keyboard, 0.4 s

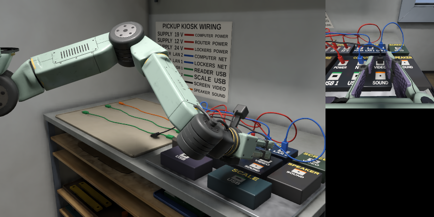R 240 306 699, 69 36 62, 67 0 -74, 31. Base. Camera 1207, 0 28 96, 100 1 0

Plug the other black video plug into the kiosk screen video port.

> a14 r57 w3 k10 e4 j12
